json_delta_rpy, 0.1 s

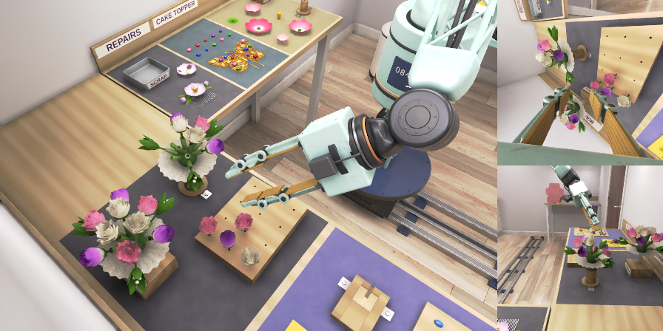R 1012 -28 208, 40 -68 -61, 13 71 -70, 53. Camera 1332 248 778, -49 -41 -77, -64 77 -1

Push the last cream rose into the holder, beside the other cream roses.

{"arm": {"position": {"x": -1.4, "y": 10.0, "z": -0.3}, "rotation": {"roll": 2.4, "pitch": -2.9, "yaw": -1.6}}}
